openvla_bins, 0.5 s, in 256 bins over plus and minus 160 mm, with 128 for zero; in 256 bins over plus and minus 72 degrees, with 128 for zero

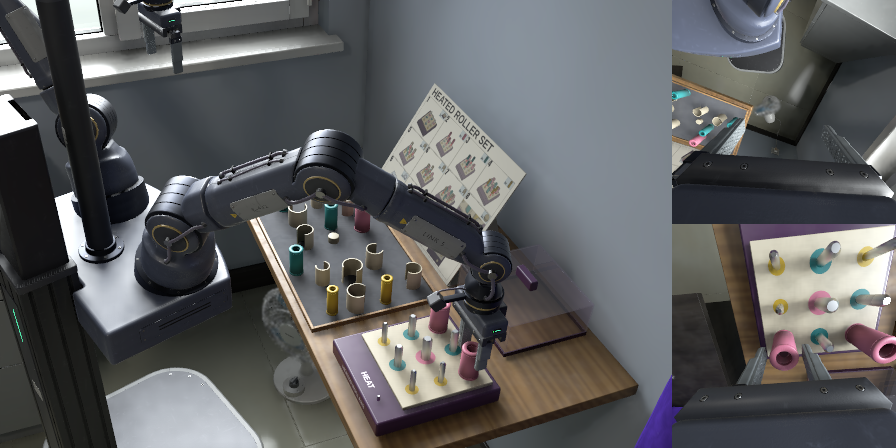R 249 233 1458, -2 80 60, -35 -57 74, 50. L -383 -371 1792, -2 80 60, -62 -48 62, 110. Base. Camera 1161, 2 -80 -60

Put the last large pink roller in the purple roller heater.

111 74 143 128 128 128 116 128 128 128 128 128 128 255 128 128 128
